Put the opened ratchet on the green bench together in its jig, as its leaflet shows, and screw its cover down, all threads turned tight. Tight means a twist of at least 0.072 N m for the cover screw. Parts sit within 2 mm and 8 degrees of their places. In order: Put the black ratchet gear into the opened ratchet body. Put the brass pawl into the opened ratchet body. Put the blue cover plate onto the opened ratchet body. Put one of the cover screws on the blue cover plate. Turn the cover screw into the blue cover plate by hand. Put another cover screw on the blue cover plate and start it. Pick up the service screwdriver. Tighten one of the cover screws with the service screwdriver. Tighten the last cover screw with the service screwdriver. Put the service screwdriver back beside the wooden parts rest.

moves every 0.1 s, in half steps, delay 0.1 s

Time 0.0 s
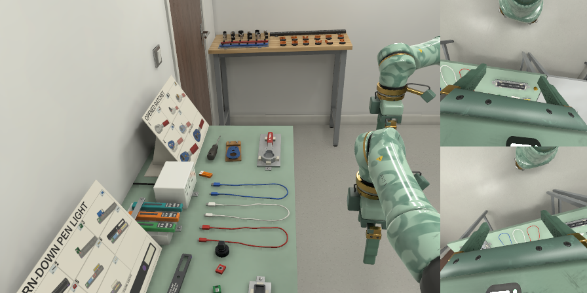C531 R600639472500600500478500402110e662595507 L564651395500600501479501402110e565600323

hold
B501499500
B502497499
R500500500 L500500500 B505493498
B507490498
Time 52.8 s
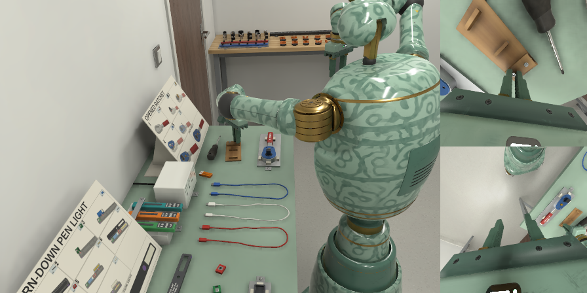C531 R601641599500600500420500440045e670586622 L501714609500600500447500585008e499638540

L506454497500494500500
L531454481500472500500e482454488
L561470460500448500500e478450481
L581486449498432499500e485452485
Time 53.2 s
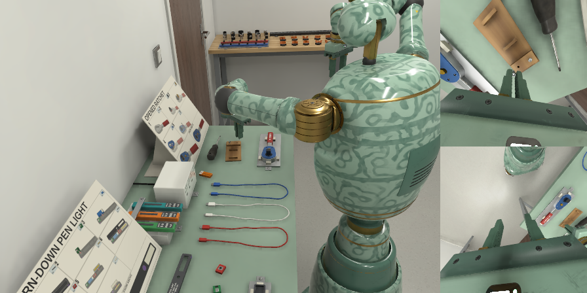C531 R601641599500600500420500440045e670586622 L505707606499600501436499577008e497632539

L588494444498424499500
L591500443498422499500
L587500446498426499500
L576500453498436499500
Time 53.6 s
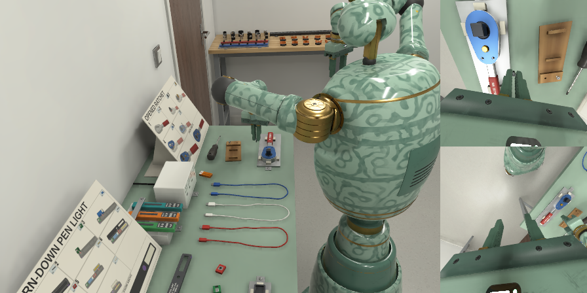C531 R601641599500600500420500440045e670586622 L524706595499600501406499533008e495622536

L562500463498448499500
L541500475500464500500
L529500482500476500500
L515500490501488498500
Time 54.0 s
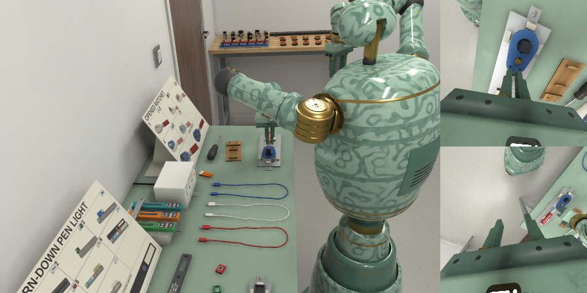C531 R601641599500600500420500440045e670586622 L535706589499600500400499499008e498616538

hold
hold
hold
hold
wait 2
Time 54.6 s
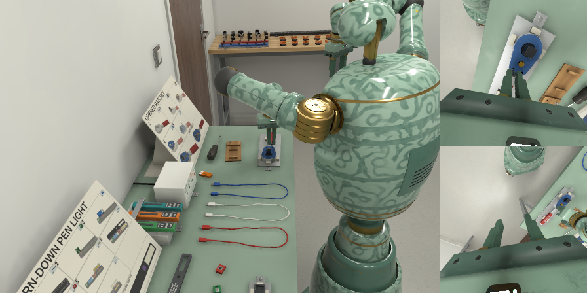C531 R601641599500600500420500440045e670586622 L536706588500600500400500496008e498616538

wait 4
L502498501
hold
hold
hold
L503500499
L504502497
L505506496
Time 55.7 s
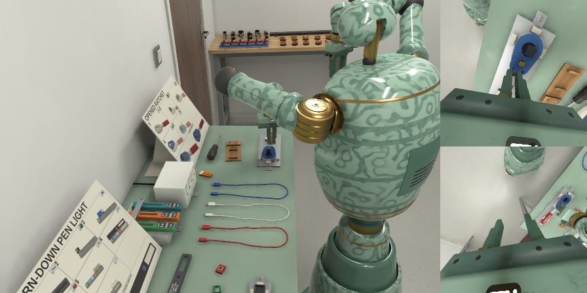C531 R601641599500600500420500440045e670586622 L537706588500600500400500496008e498616539

L504508497
L503506499500508500500
L500504500500520500500
L500504500500528500500
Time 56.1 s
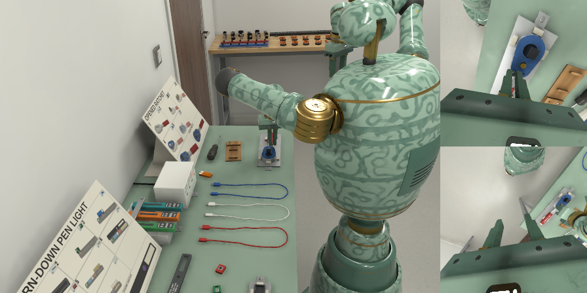C531 R601641599500600500420500440045e670586622 L537707588500600500400500498008e498617539

L500502500500532500500
L500502500500534500500
L501504498500534500500
L501504498500532500500
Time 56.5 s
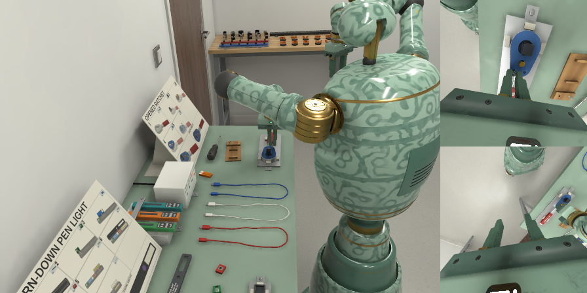C531 R601641599500600500420500440045e670586622 L537708588500600500402500521008e498619539

L501506498498532499500
L501506498498534499500
L500500500500494500500
hold
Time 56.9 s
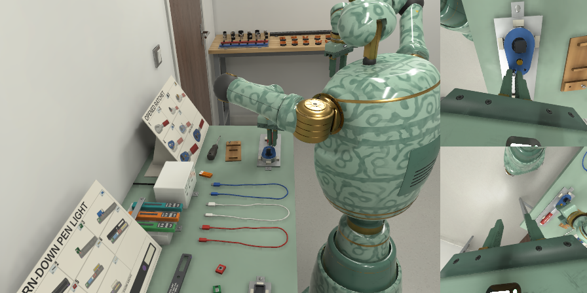C531 R601641599500600500420500440045e670586622 L537708588500600500410500544008e497621538

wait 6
L501502498
hold
hold
L501504498
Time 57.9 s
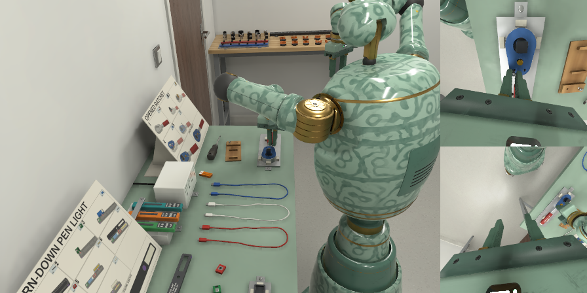C531 R601641599500600500420500440045e670586622 L537708588500600500407500536008e497620538

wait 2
L500502500
hold
L503504499
hold
L502502497
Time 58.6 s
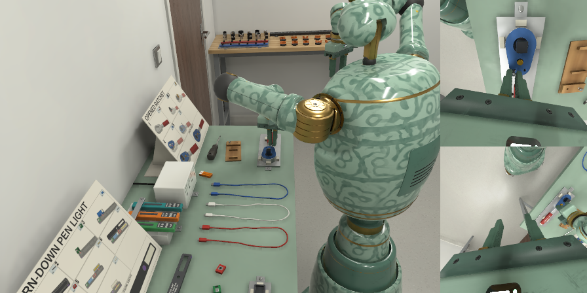C531 R601641599500600500420500440045e670586622 L537708588500600500407500536008e497620538

hold
L499502497
L497504496500500500500
L497504498
L494502499
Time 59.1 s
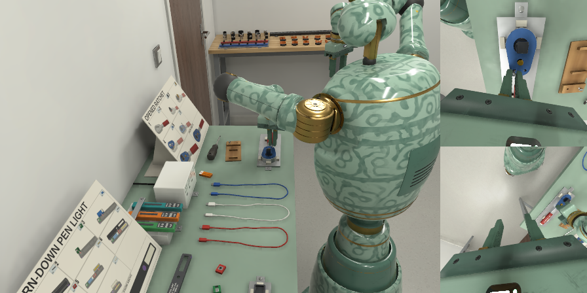C531 R601641599500600500420500440045e670586622 L537708588500600501407500536008e497620538

L495504502
hold
hold
hold
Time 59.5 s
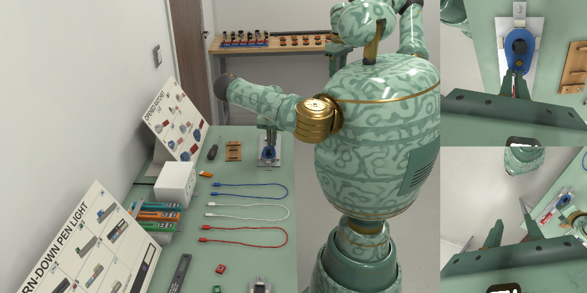C531 R601641599500600500420500440045e670586622 L537708588500600500407500536008e497621538

L500500500
L500502500
L500504500
hold
L500506500
hold
L501504498
hold
L501504498498500499500
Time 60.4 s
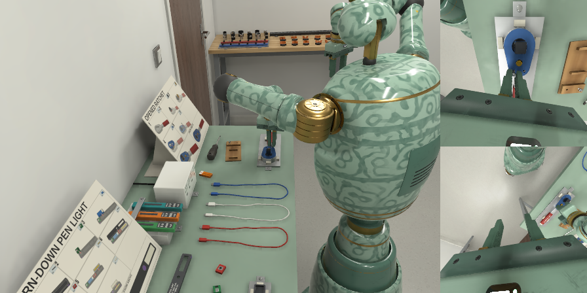C531 R601641599500600500420500440045e670586622 L537708588500600501407500536008e497621538

L501502498
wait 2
L500504500
L503504499
L504502497
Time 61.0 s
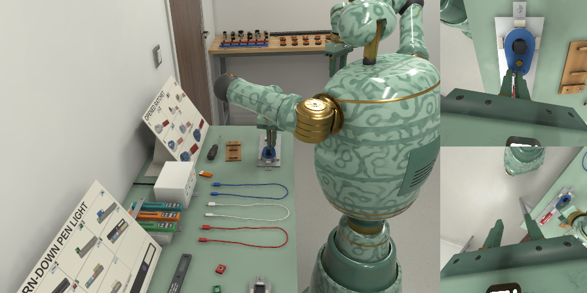C531 R601641599500600500420500440045e670586622 L537708588500600500407500536008e497621538

L502502497
L499504497
L497504496
hold
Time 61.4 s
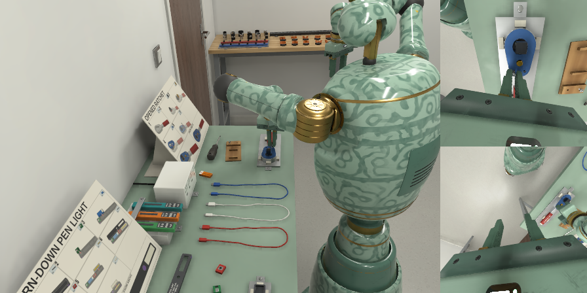C531 R601641599500600500420500440045e670586622 L537708588500600500407500536008e497621538

L495502497
L494504499
L495504502
L496502503
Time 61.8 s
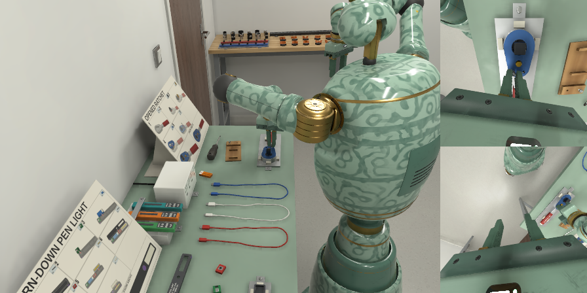C531 R601641599500600500420500440045e670586622 L536708588501600500407501536008e496621538

L497502505
L498504508
L499502506
L501502503
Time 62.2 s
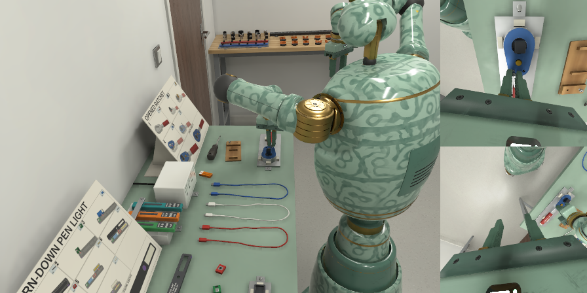C531 R601641599500600500420500440045e670586622 L536709588501600499407501536008e497621538

hold
L503502499
L504502497
L506504497
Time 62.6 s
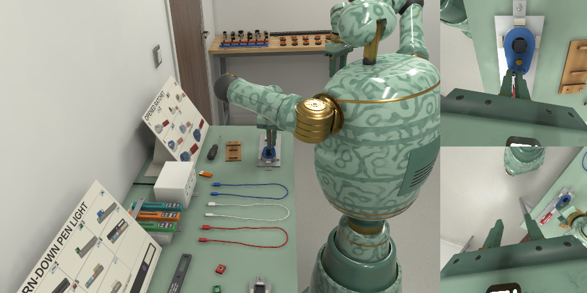C531 R601641599500600500420500440045e670586622 L537709588500600500407500536008e497621538

L501502498
L498500499
hold
L500502500
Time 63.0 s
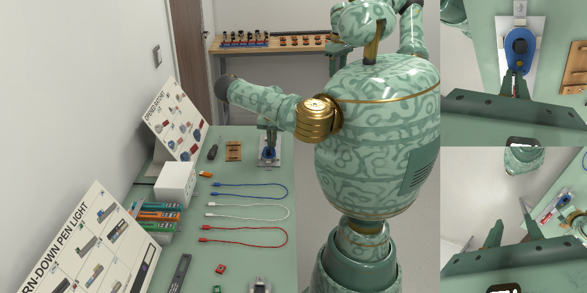C531 R601641599500600500420500440045e670586622 L537709588500600500407500536008e497622538

L500504500
L500504500
L500504500
L500504500
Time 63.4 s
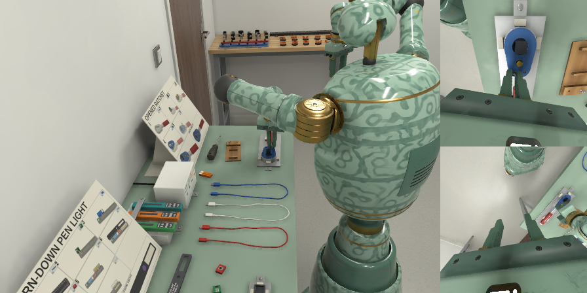C531 R601641599500600500420500440045e670586622 L537710588500600500407500536008e497622539

hold
L500506500
hold
L501504498498500499500
hold
hold
L500500500
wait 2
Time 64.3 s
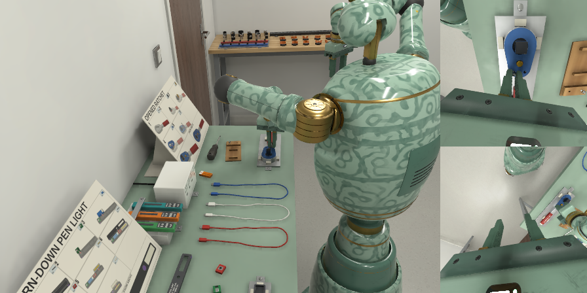C531 R601641599500600500420500440045e670586622 L537710588501600499407501536008e497622539

hold
hold
L500500500500536500500
L500500500500574500500
L500500500500590500500
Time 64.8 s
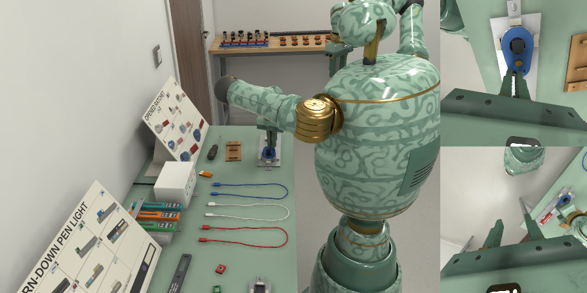C531 R601641599500600500420500440045e670586622 L537710588500600498419501558008e497624538

L500500500500590500500
L499500502500590500500
L497500501501582498500
L496500503503552499500
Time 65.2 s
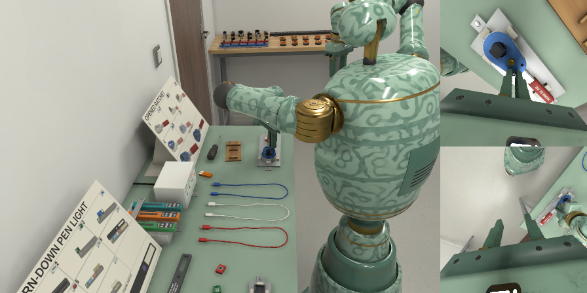C531 R601641599500600500420500440045e670586622 L537710588500600498471502596008e496629537

hold
hold
hold
L500500500500500500500
hold
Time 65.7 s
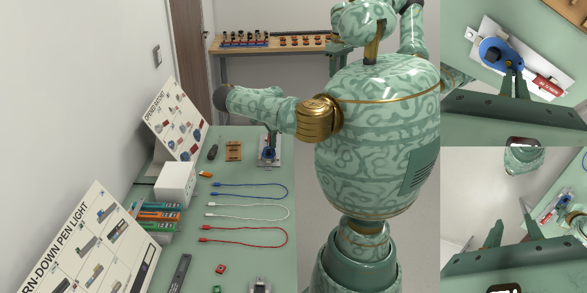C531 R601641599500600500420500440045e670586622 L537710588500600498479502598008e495629537

hold
hold
L500500500500500500500
hold
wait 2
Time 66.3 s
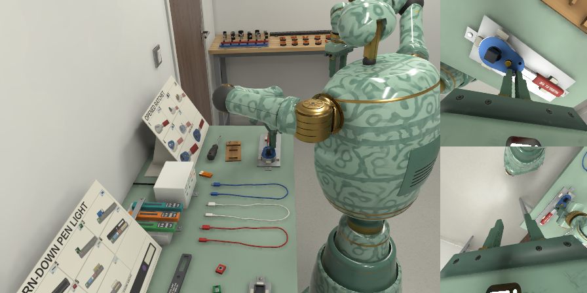C531 R601641599500600500420500440045e670586622 L537710588500600498479502598008e495629537

L500500500500500500510
L500500500500500500506
hold
L501498498
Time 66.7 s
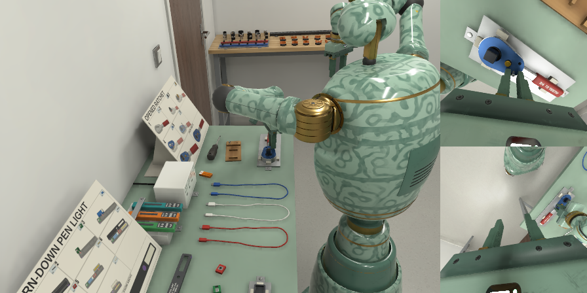C531 R601641599500600500420500440045e670586622 L537710588500600498479502598014e495630537

hold
hold
L500500500502496501503
L499500502502478501500
L497500501502458501500
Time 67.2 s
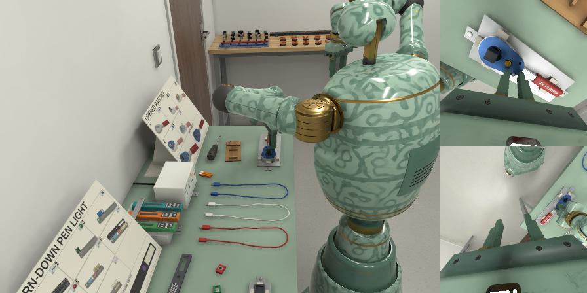C531 R601641599500600500420500440045e670586622 L537710588500600499473501596017e495629537

L498498499502438501500
L499498497502424501500
L501498498500418500500
L499500497500416500500
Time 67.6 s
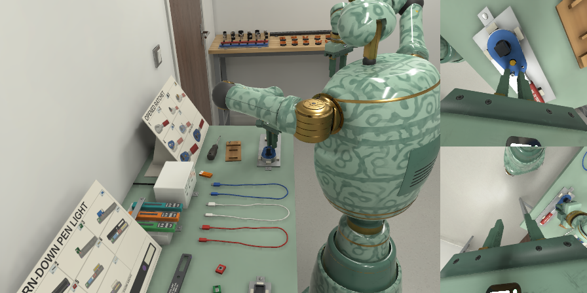C531 R601641599500600500420500440045e670586622 L537710588500600499429501570017e496626537

L499498497502416501500
L499498497502418501500
L499498497502428501500
L501498498500442500500
